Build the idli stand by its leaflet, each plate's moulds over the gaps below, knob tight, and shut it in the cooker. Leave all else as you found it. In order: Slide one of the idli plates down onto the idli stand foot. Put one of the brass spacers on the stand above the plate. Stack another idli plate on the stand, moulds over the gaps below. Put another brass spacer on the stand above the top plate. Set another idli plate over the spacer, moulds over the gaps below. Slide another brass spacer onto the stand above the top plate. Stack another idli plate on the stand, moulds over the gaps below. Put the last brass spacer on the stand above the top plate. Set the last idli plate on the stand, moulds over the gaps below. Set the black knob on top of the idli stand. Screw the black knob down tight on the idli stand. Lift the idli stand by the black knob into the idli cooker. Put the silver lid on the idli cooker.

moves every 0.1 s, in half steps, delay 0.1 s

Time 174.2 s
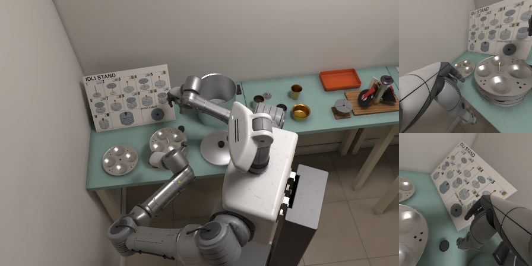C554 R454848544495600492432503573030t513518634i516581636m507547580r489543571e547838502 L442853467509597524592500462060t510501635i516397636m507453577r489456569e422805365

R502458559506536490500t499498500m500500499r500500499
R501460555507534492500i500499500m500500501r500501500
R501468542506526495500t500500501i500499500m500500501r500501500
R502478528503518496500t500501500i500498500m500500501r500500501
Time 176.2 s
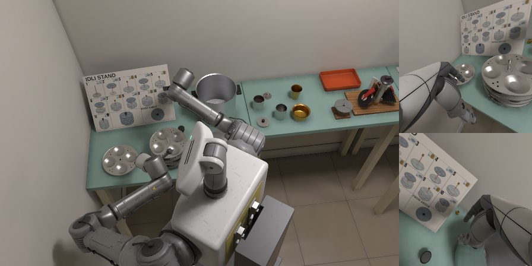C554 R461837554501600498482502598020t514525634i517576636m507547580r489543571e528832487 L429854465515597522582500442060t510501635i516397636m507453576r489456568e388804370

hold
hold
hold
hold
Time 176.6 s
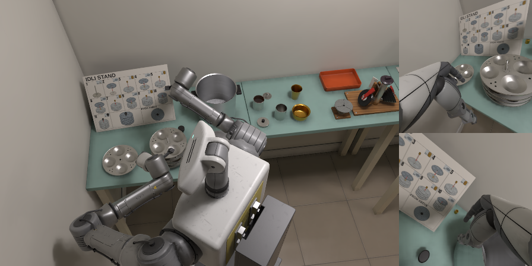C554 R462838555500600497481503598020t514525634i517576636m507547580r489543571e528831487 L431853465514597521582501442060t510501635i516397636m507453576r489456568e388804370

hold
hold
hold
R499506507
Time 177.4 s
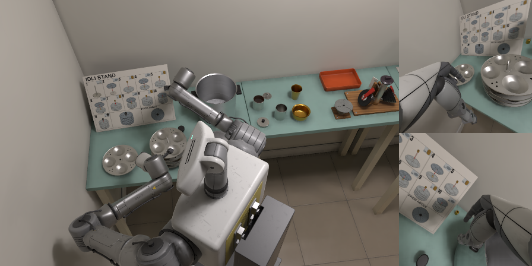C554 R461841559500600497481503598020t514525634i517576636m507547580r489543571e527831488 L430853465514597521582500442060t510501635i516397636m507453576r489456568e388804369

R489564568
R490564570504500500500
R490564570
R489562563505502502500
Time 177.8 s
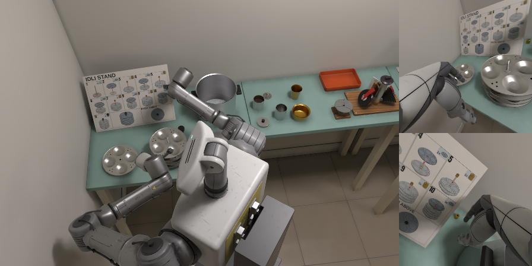C554 R458857575501600498482502598020t514525634i517576636m507547580r489543571e522828491 L430853465514597521582500442060t510501635i516397636m507453576r489456568e388804369

R489556559
R492548551
R493540546
R494534538
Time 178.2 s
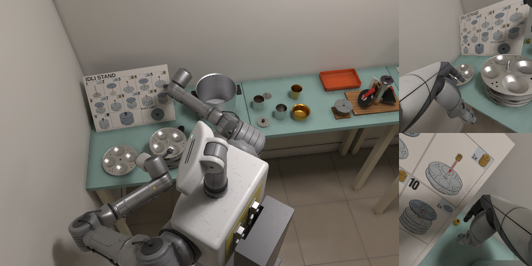C554 R456868587500600499483501599020t514525634i517576636m507547580r489543571e515824494 L430854465514597521582500442060t510501635i516397636m507453576r489456568e388804369

R495528531
R496520524
R498514514
R499504507
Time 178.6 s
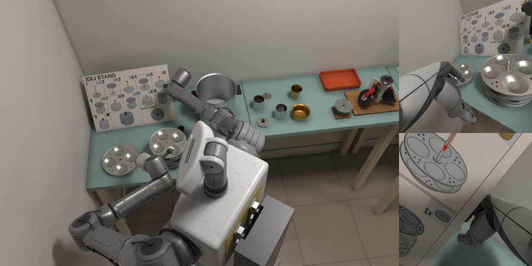C554 R454874594500600499483501599020t514525634i517576636m507547580r489543571e510820497 L430854465514597521582500442060t510501635i516397636m507453576r489456568e388804369

hold
R501496497
hold
hold
R498504496t500502500i500498500
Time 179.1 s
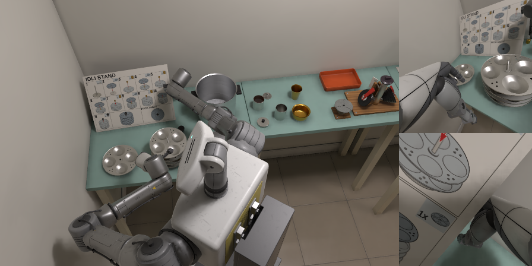C554 R454875595500600500483500599020t514525634i517576636m507547580r489543571e509820497 L430853465515597521582500442060t510501635i516397636m507453576r489456568e388804369

R498512496t500506499i500494499m500500499r500501499
R496522497t500501500i499498500m500500501r500501500
R495526498t500501500m500500501
R494528496t500499500i500502500r500500501
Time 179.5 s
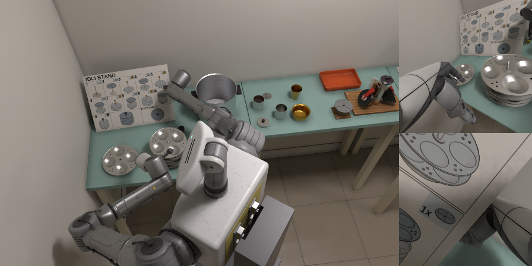C554 R454879595500600500483500599016t515528634i516573635m507547580r489544571e507820496 L430853465514597521582500442060t510501635i516397636m507453576r489456568e388804369

R496526495t500501500i500497500
R498518496t500504500i500494500
R498510496i500495500
Rt501504500i501494500
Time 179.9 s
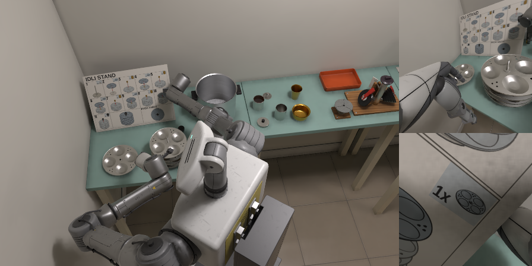C554 R453884595500600500483500599014t515529634i516572636m507547580r489544572e505820496 L430854465515597521582500442060t510501635i516397636m507453576r489456568e388804369

Rt501504500i501494500
Ri501494500
R503496496t500503500
Rt500503499i500495498m500500499r500500499
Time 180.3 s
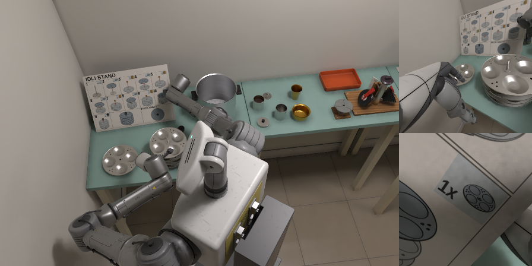C554 R452885595500600500483500599007t516533634i517565636m507547581r489544572e504819496 L430853465515597521582500442060t510501635i516397636m507453576r489456568e388804369

R503494496t500504499i500495498m500500497r500500497
R503488496t501506498i501493498m500500496
R503478496t501507499i501494499r500500497
R506464495m500500497r500500497
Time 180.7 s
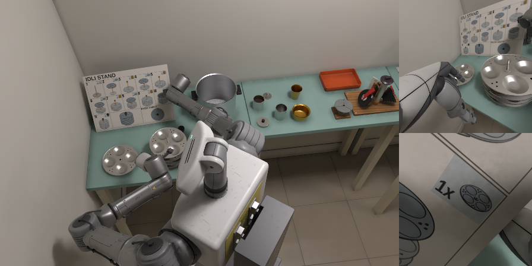C554 R453884595500600500483500599006t516533634i517564635m507547578r489544569e505820496 L430854465515597521582500442060t510501635i516397636m507453576r489456568e388804369

R508454494m500500497r500500497
R511460495m500500497r500500497
R509470496t501507498i501493498m500500497r500501498
R505482496t501507498m500500497r500501498
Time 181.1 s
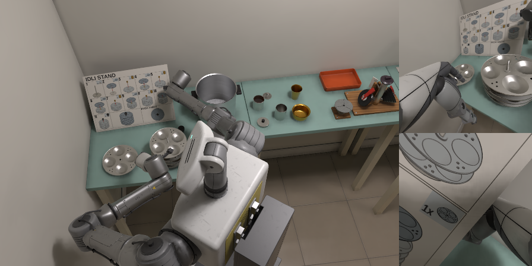C554 R454876595500600500483500599006t516533635i517564636m507547574r489544565e509821496 L430853465515597521582500442060t510501635i516397636m507453576r489456568e388804369

R503490496t501507498
Rt501507498r500501498
Rt501508498i501492497m500500499
Rt501508498
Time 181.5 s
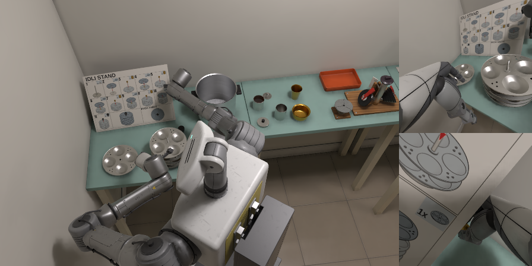C554 R455875595500600500483500599006t516534634i517564636m507547571r489546563e510821496 L430854465515597521582500442060t510501635i516397636m507453576r489456568e388804369

Rt501508498m500501499
R500494496t500508498m500501499
R502490490t500508498i501492498r500500499
R503482483t500508498m500500499
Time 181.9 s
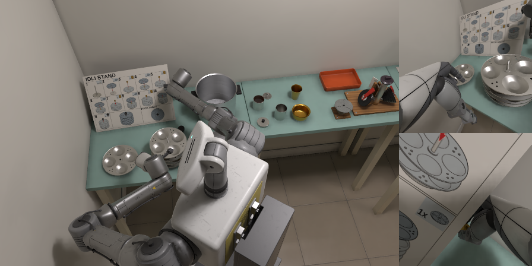C554 R455875595500600500483500599006t516534634i517564636m507548570r489546562e510821496 L430853465515597521582500442060t510501635i516397636m507453576r489456568e388804369

R506472471t500509498
R507460461t500509498i501491497m500500499e531514491
R508450449t501509498m500500499r500501499
R509442442t501509497
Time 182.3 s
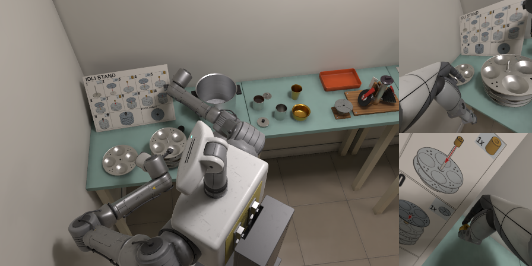C554 R456869589500600501483499599006t516534634i517564636m507548569r489546562e515824494 L430853465515597521582500442060t510501635i516397636m507453576r489456568e388804369

R510436435t501510497m500500499
R512432429t501509497m500500499
R513428427t500509498
R513428427t500509498
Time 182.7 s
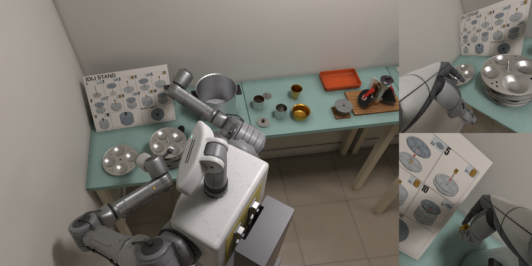C554 R458855574500600501483499599006t516534634i517564636m507548568r489547561e524829489 L430854465515597521582500442060t510501635i516397636m507453576r489456568e388804369

R508434425497496499500t500509498
R505442424497490499500t500509497
R498460423497482499500t500509497
R491476422499472498500t500509497
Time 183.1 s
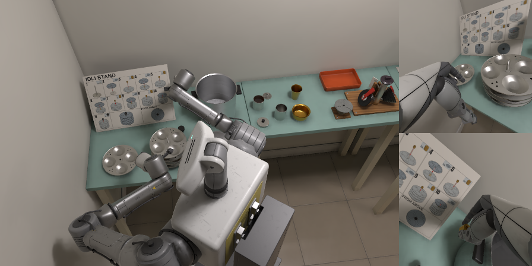C554 R460843559500600501477499597006t516534634i517564636m507548568r489547561e529832486 L430853465515597521582500442060t510501635i516397636m507453576r489456568e388804369

R483488419497466499500t500509498e527510487
R480494418497462499500t500509498
R480496418498460501500t500509498
R480496418498460501500t500510497
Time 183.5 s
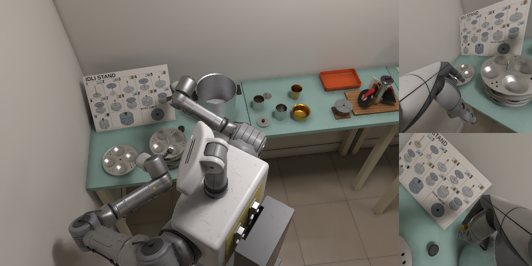C554 R456842546500600501456500590006t516534634i517563636m507548568r489547561e533834483 L430853465515597521582500442060t510501635i516397636m507453576r489456568e388804369

R480496418498460501500t500510497
R478496419500460500500t500509497
R480498418500460500500t500509498
R480498418497460499500t500509498
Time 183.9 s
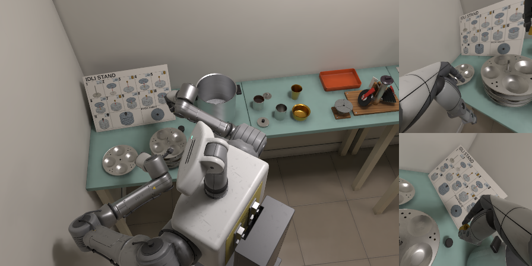C554 R452842528500600501431499573006t516534634i517564636m507548568r489547561e539836479 L430853465515597521582500442060t510501635i516397636m507453576r489456568e388804369

R480498418497462499500t500509498
R478496419498462501500t500509497
R479498421498462501500t500509497
R481498425498466501500t500509497
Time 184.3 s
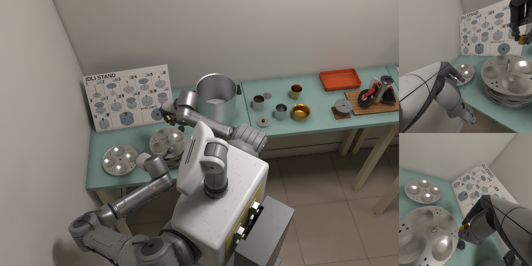C554 R448841512500600501415500552006t516534634i517564636m507548568r489547561e541837478 L430853465515597521582500442060t510501635i516397636m507453576r489456568e388804369

R483502435498476501500t500509498
R487506446498484501500t500509498
R491508464t500509498
R496506478t500509498
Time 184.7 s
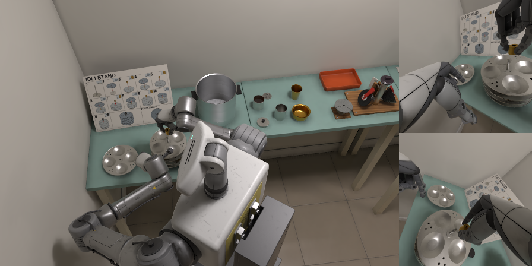C554 R445843501500600500409500541006t516534634i517564636m507548568r489547561e541838476 L430853465515597521582500442060t510501635i516397636m507453576r489456568e388804370

R498502487t500509498
Rt500509497
R500498496t500509497
Rt500509497
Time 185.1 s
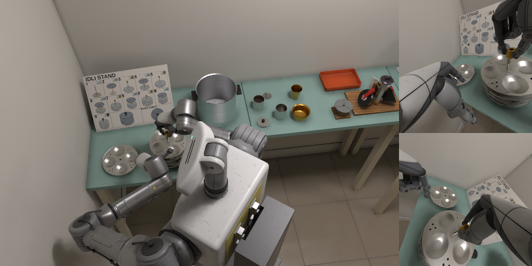C554 R445843500500600500409500541006t516534634i517564636m507548568r489547561e541838475 L430853465515597521582500442060t510501635i516397636m507453576r489456568e388804370

Rt500509498
Rt500509498
Rt500509498
R500500496t500509498
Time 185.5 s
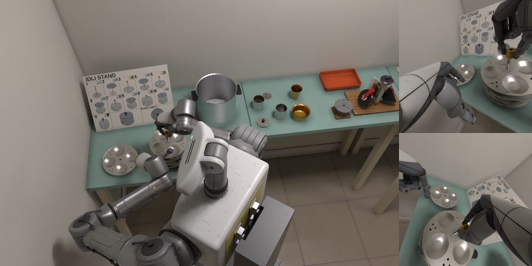C554 R445843500500600500409500541006t516534634i517564636m507548568r489547561e541838475 L430853465515597521582500442060t510501635i516397636m507453576r489456568e388804370

R497502495t500509497
R496506493t500509497
R496508493t500509497
R499508494t500509498
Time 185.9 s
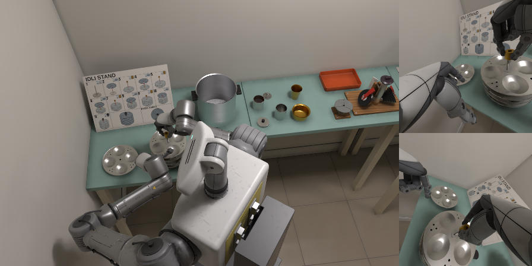C554 R444845500500600500409500541006t516534634i517564636m507548568r489547561e541839475 L430853465515597521582500442060t510501635i516397636m507453576r489456568e388804370

R500508496t500509498
R501506497t499509498
R501504497t500509498
Rt499509498
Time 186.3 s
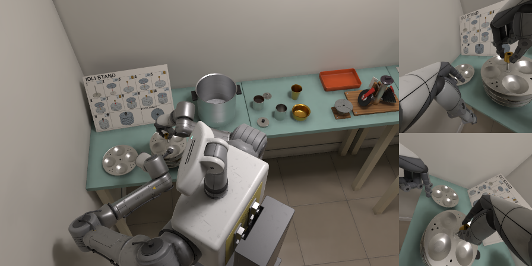C554 R444846499500600500409500541006t516534634i517564636m507548568r489547561e542839474 L430853465515597521582500442060t510501635i516397636m507453576r489456568e388804370

Rt499509497
R501498497t499509497
Rt499509497
Rt499509498
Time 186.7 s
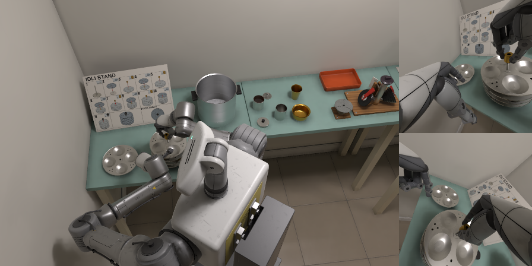C554 R444847499500600500409500541006t516534634i517564636m507548568r489547561e542839474 L430853465515597521582500442060t510501635i516397636m507453576r489456568e388804370

Rt499509498
Rt499509498
R501498497t499509497
Rt499509497
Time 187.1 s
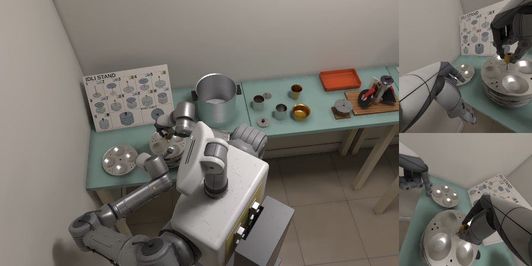C554 R444847499500600500409500541006t516534634i517564636m507548568r489547561e542839474 L430853465515597521582500442060t510501635i516397636m507453576r489456568e388804370

Rt499509497
Rt499509498
Rt499509498i502491497
R501500497t499507499i501492498
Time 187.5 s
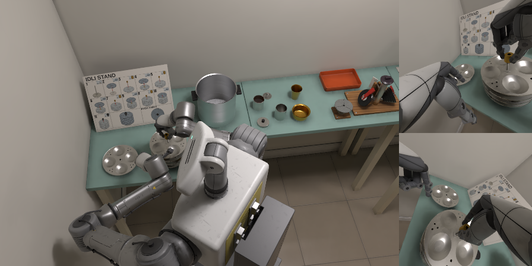C554 R444847499500600500409500541006t516534634i517563636m507548568r489547561e542839474 L430853465515597521582500442060t510501635i516397636m507453576r489456568e388804370

R501506497t499506499i501494499m500500501r500499501
R501516497498500501500t499506499i501495499m500499502r500499502
R502524499493500504500t499505499m500499503r500499503
R503528501486500507500t499504499m500499503
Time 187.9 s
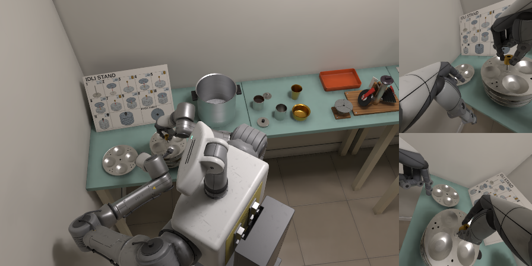C554 R444850499499600498409500541006t516533634i518564636m507548570r489545563e543840472 L430853465515597521582500442060t510501635i516397636m507453576r489456568e388804370

R503528501480500510500t499504499i500496499m500500503r500499502
R503524501482500509500t500502499i500498499m500500501r500500501
R503518501487500506500t500501500i500501500m500500498r500500499
R500508500493500504500t500499500
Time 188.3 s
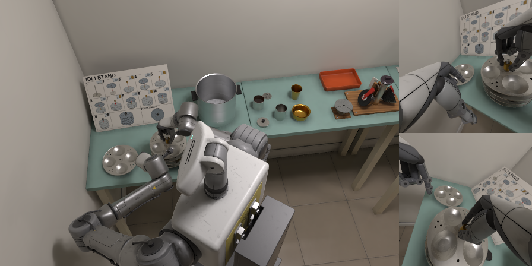C554 R444855500494599486409500541007t516533634i517564636m507547572r489545564e546841470 L430853465515597521582500442060t510501635i516397636m507453576r489456568e388804370

hold
R502496499 L492502497500498500500
R504492505t500499500i500501500 L478508500500492500500
R508486516t499496500i499505500 L455518504498484501500
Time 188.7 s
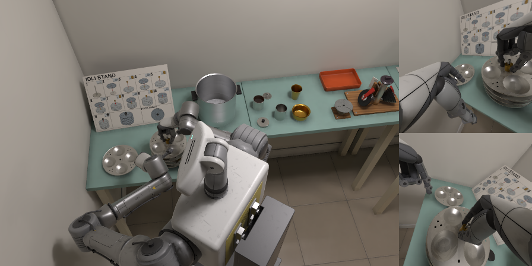C554 R444856500493598484409500541008t515532635i518565636m507547570r489545563e546841469 L429854465514597521582500443060t510501635i516397636m507453576r489456568e388805369

R509480527t499492499i499510499m500500505r500499503 L430528508496476502500e501504497
R498478537500498500500t500498499i499504499 L410538513496470502500e502502499
R476480543500496500500t500498500i500504500m499500505r500499505 L400542514495466503500e505504502
R450484547500494500500t500497500i500504500m499499504r500499505 L397544513495464503500e511508508
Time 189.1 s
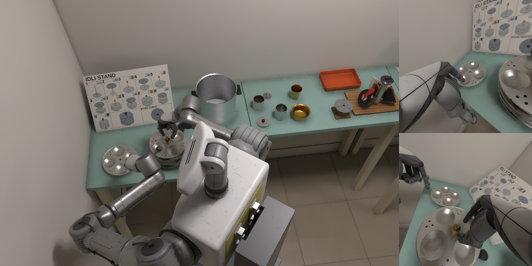C554 R443852508493598484408500539017t515527634i517573636m507547575r489544566e544837476 L411862468509597521592499461060t510501635i516397636m507453576r489456568e389806369

R426488550500492500500t499493500i500507500 L394544512495464503500e513508514
R414492551501490502500t498491500i499509500m500500502r500500503 L397544513496466502500e517506521
R410494549501490502500t498489500i499510500m500501502 L404540514497466504500e520504528
R410502540503490501500t498489500i499510500 L420534510497472504500e521504530
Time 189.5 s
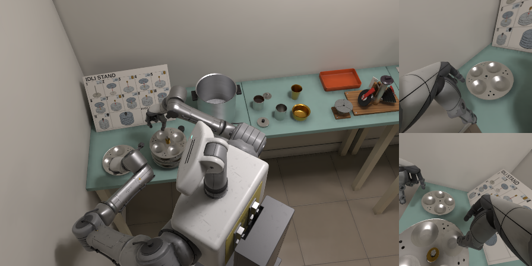C554 R427851519494598483406500533031t513517634i516583636m507547578r490543571e528832486 L389871471504598518599499485060t510501635i516397636m507453576r489456568e391807372

R412514525503490501500t498489500i500511500m500500502 L443522506497480504500e519502524
R414532507503488501500t498489500i500511500m500500501 L465512502499488503500e513500518
R415548490501490502500t498489500i500511500 L487504497501494502500
R416558479501490502500t498490500i500510500
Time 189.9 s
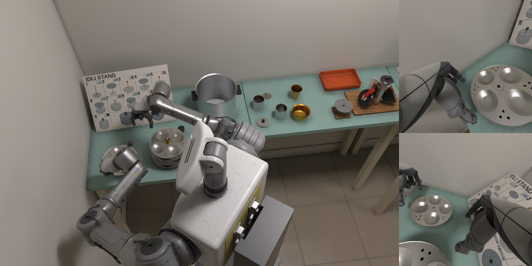C554 R411855522496598483404501526050t511505634i516595636m507547580r489544571e516829489 L381875472501599517600500495060t510501635i516397636m507453576r489456568e394807375

R417562476503490501500
R419562475503490501500t500498500
R421560476503490501500t500501500 L502498499
R437548480503492501500
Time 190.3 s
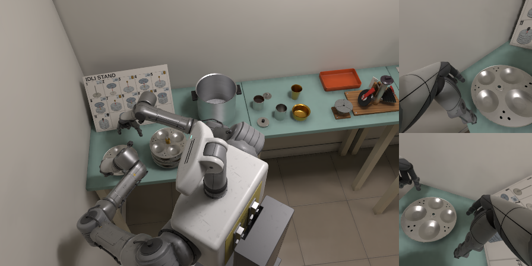C554 R392870518497598482402501518061t510497634i516603636m507547580r489544571e497827485 L381875472500598517600501495060t510501635i516397636m507453576r489456568e394807375

R454534484504494503500
R474520488
R489506492501500502500
R497500495
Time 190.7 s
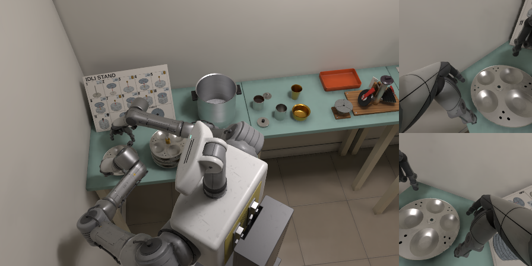C554 R385875516497598483401500516061t510498634i516603636m507547580r489544571e491826483 L381875472500598517600501495060t510501635i516397636m507453576r489456568e394807375

hold
hold
hold
R502504495 L499504498
R502514495 L499512498
